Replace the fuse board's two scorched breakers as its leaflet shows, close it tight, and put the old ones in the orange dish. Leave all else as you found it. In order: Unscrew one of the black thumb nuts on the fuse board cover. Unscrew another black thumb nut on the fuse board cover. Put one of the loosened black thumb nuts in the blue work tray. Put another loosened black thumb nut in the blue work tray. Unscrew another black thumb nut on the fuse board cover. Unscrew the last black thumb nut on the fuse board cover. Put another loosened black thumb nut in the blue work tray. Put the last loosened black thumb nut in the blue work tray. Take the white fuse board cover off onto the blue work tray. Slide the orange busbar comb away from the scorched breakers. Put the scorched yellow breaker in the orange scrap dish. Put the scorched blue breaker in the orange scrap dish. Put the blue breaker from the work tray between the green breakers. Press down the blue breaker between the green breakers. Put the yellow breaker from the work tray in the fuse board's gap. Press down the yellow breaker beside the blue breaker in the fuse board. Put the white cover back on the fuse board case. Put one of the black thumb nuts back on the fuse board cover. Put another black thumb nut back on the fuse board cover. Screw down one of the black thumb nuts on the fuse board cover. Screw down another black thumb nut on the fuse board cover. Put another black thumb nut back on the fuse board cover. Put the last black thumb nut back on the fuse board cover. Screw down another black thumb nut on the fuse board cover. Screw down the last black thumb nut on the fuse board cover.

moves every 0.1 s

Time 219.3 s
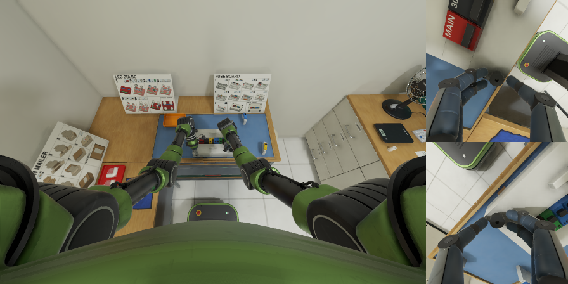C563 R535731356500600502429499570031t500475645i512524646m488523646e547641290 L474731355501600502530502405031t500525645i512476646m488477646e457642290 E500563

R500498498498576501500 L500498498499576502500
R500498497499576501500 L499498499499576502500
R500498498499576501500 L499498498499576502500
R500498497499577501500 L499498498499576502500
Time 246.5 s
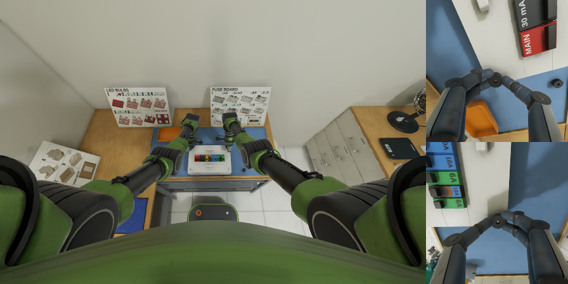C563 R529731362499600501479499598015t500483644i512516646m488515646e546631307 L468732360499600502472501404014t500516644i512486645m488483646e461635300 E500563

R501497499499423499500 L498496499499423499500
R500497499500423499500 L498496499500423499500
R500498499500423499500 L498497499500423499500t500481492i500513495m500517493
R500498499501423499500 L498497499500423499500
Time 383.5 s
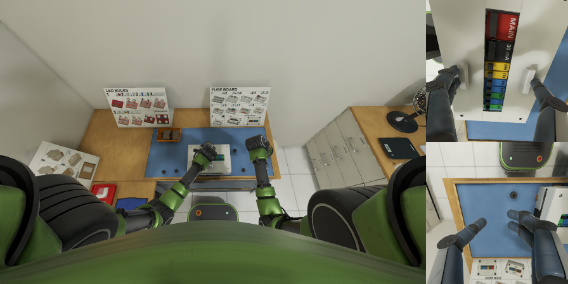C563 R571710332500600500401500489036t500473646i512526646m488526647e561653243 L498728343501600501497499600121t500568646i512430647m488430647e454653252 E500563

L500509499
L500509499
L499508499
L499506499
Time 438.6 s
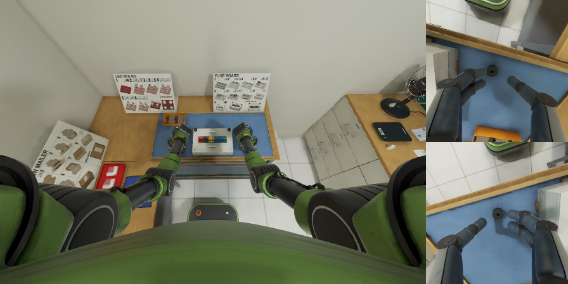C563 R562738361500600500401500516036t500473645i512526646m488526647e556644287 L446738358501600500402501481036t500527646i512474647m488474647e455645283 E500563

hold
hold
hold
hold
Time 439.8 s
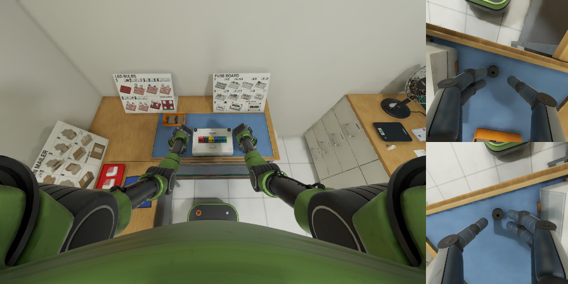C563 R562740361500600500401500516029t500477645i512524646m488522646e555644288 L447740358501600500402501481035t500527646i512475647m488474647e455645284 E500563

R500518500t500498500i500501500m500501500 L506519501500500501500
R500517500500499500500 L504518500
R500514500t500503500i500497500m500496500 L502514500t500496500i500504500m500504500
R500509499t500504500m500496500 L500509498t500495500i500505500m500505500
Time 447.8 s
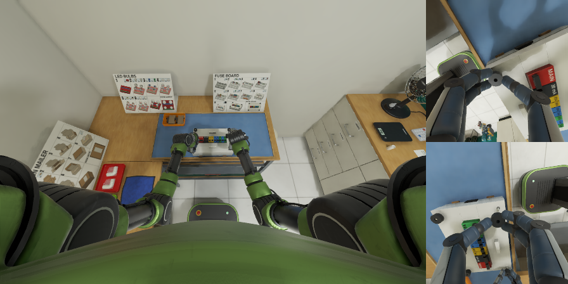C563 R534719359500600500497500400014t500484644i512516645m488514646e558652259 L473729358500600500550500587015t500516644i512484646m488484646e453652260 E500563

R500510498t500514494i500487495m500490496
R501520498
R501525498
R501523499
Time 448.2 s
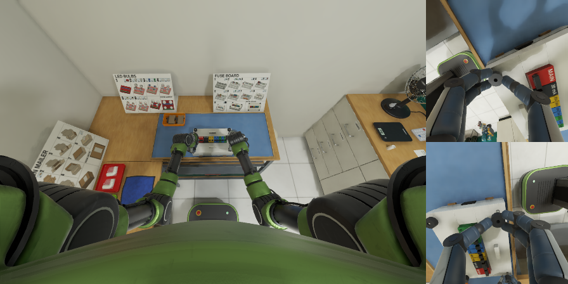C563 R534725359500600500497500400014t500484644i512516645m488514646e558652260 L473729358500600500550500587015t500516644i512484646m488484646e453652260 E500563

R500517499
R500513499
hold
hold
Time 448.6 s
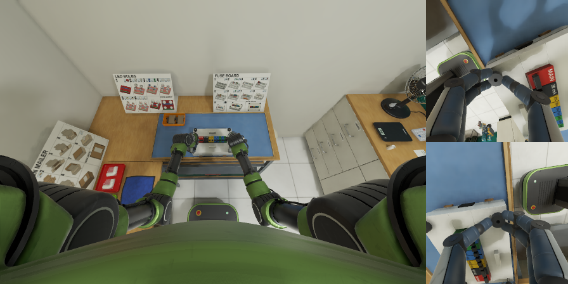C563 R534728359500600500497500400014t500484644i512516645m488514645e557652261 L473729358500600500550500587015t500516644i512484646m488484646e453652260 E500563

hold
Rt500514494i500486494m500489496
Rt500515494
Ri500485494
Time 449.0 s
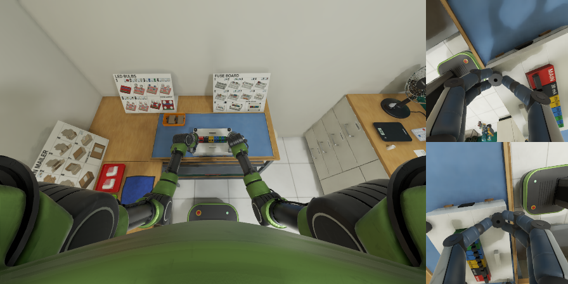C563 R534729359500600500497500400014t500484644i512516645m488514645e557652261 L473729358500600500550500587015t500516644i512484646m488484646e453652260 E500563

hold
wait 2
R500492499
R500482499
R500474499501500499500
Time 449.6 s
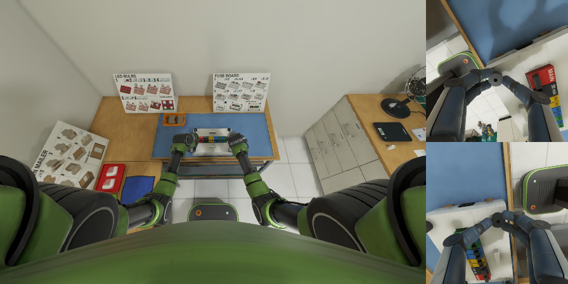C563 R534727359500600500497500400014t500484644i512516645m488514646e558652260 L473729358500600500550500587015t500516644i512484646m488484646e453652260 E500563

R500471499
R500478499
hold
hold
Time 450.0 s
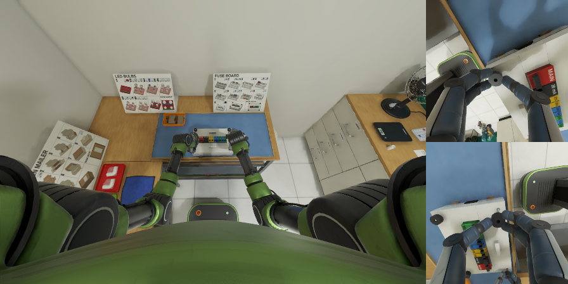C563 R534720359501600501497501400014t500484644i512516645m488514646e558652259 L473729358500600500550500587015t500516644i512484646m488484646e453652260 E500563

hold
hold
R500499499
hold
hold
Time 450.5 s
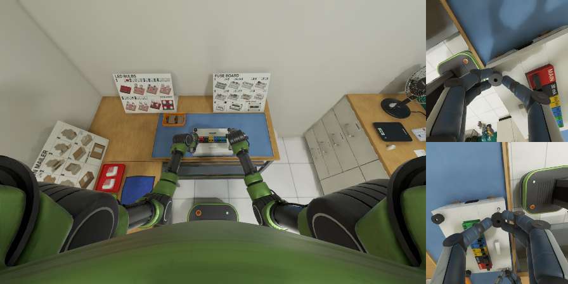C563 R534719359501600501497501400014t500484644i512516645m488514646e558652259 L473729358500600500550500587015t500516644i512484646m488484646e453652260 E500563

hold
hold
R500510499
R499520499
R499524499
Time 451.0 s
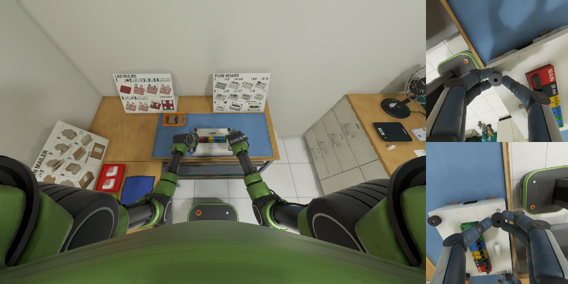C563 R534723359501600501497501400014t500484644i512516645m488514646e558652259 L473729358500600500550500587015t500516644i512484646m488484646e453652260 E500563

R499521499
R500516499
R500512499
R500508498
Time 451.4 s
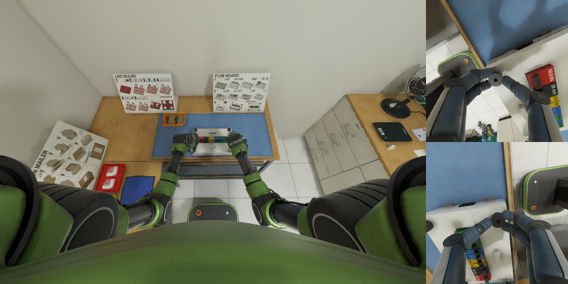C563 R534728359501600500497501400014t500484644i512516645m488514646e557652260 L473729358500600500550500587015t500516644i512484646m488484646e453652259 E500563

hold
hold
hold
hold
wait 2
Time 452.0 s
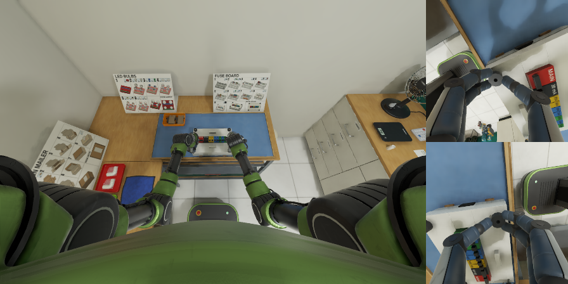C563 R534728359501600501497501400014t500484644i512516645m488514645e557652261 L473729358500600500550500587015t500516644i512484646m488484646e453652260 E500563

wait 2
R501492499
R501482499499500501500
R501473499
R500471499
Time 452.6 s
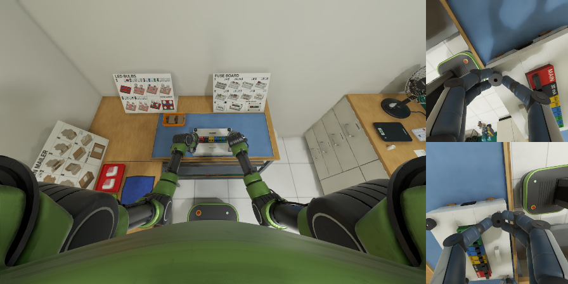C563 R534725359500600500497500400014t500484644i512516645m488514646e558652260 L473729358500600500550500587015t500516644i512484646m488484646e453652259 E500563

R500478498
hold
hold
hold
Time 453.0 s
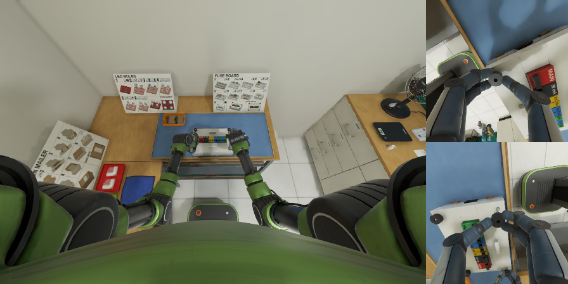C563 R534719359500600500497500400014t500484644i512516645m488514646e558652259 L473729358500600500550500587015t500516644i512484646m488484646e453652260 E500563

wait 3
R500499499
hold
hold
R499510499
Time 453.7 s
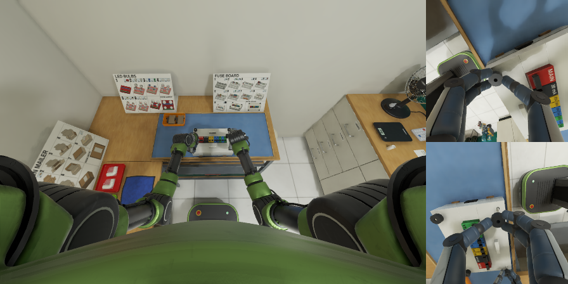C563 R534719359500600500497500400014t500484644i512516645m488514646e558652259 L473729358500600500550500587015t500516644i512484646m488484646e453652260 E500563

R499520498
R499525498
R499522498
R499517499
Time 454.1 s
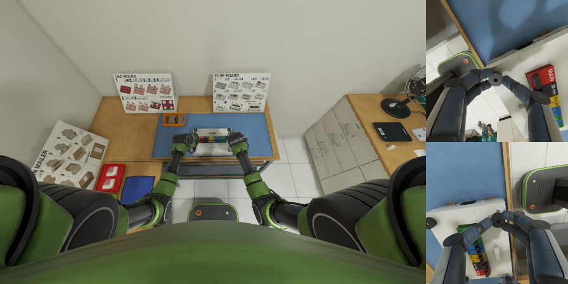C563 R534726359500600500497500400014t500484644i512516645m488514646e558652260 L473729358500600500550500587015t500516644i512484646m488484646e453652260 E500563

R500512499
hold
R500503499
hold
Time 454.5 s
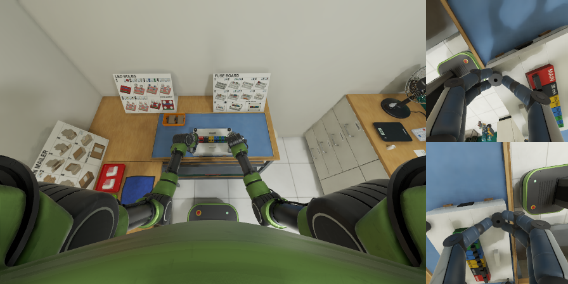C563 R534729359500600500497500400014t500484644i512516645m488514646e557652261 L473729358500600500550500587015t500516644i512484646m488484646e453652260 E500563

hold
hold
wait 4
R501503499 L500503499
R501505499 L500505500
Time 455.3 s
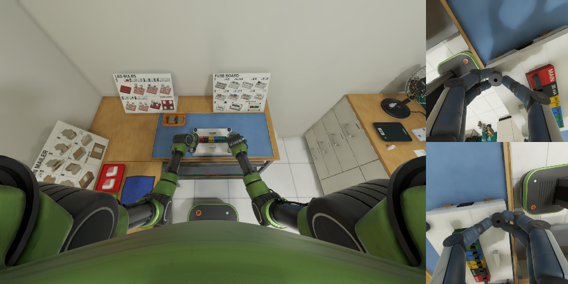C563 R534729359500600500497500400014t500484644i512516645m488514646e557652261 L473730358500600500550500587015t500516644i512484646m488484646e453652260 E500563

R501505499 L500505500
R501503499500503500500 L500503500500503500500
R501501498500518500500 L500501499500519500500
R501500498500537500500 L499500498500537499500
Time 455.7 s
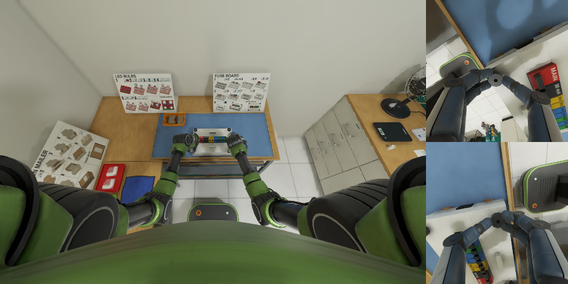C563 R534730359499600500488500401014t500484644i512516645m488514645e557652262 L473731358500600499557501582015t500516644i512485645m488485645e452652261 E500563

R501500498499554500500 L499500498500554499500t500486495i500513495
R501499498500566499500 L499499498500566499500
R501499498500572499500i500488496 L499499498501572499500t500484494i500513495m500511497
R502499497500575498500 L499499499501575498500
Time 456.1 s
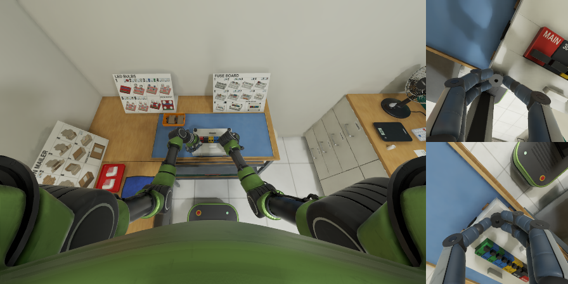C563 R534731358498600499429498430014t500483644i512515645m488513645e553650268 L473731357499600500596501528014t500517645i512485645m488485645e452650268 E500563

R502499497500577498500t500515494i500489496m500491496 L499499499500576498500
R501499497500577498500 L499499499499577498500t500485494i500512496m500509497
R501499497499577498500m500491497 L499499499499577499500t500486495i500511496m500508497
R500499496499577498500t500514495i500490496 L499499499499577499500t500487495i500510496m500507497
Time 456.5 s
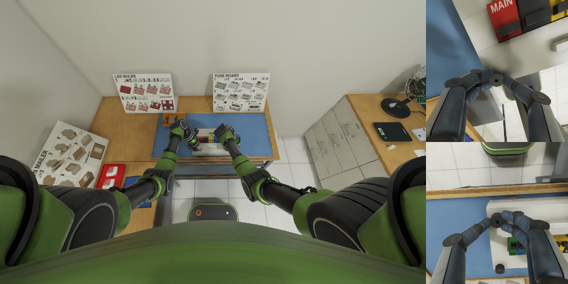C563 R534731359498600501400498504014t500483644i512515645m488513645e548646281 L473731357499600501586501450015t500517645i512485645m488485646e453646282 E500563

R500499496498577499500 L499499499499577499500t500488495i500509496
R500499496498577499500 L499499499499577500500t500488496i500509497m500506498
R499499496498577500500 L499499499499577500500t500487495
R499499497498577500500 L499499499499577500500t500484494i500511496m500508497
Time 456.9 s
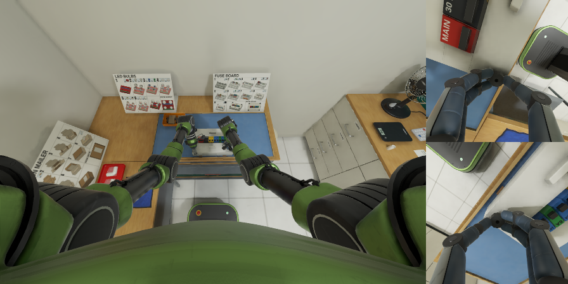C563 R534731358500600502434498575014t500483645i512515645m488513645e546639294 L473731357500600502522502403015t500518645i512485645m488486645e457640294 E500563

R498499497498576500500m500492497 L499499499498577501500
R498499497498576500500 L499499500499576501500
R498499497498577501500 L499499500499576501500
R498499498499577501500t500513495 L499499500499577501500
